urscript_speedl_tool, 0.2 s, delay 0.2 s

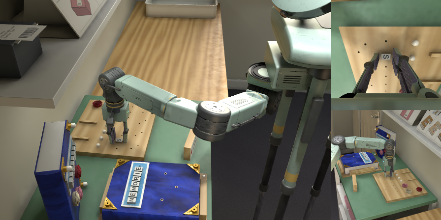R -176 825 981, 0 100 0, -99 0 14, 34. Base. Camera 867, 0 58 81, 100 1 0

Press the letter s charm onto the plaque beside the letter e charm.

speedl(in_tool([0.000, 0.000, 0.002, 0.00, 0.00, 0.00]), a=5)
rq_move(255)
set_base([0.000, 0.000, 0.00])
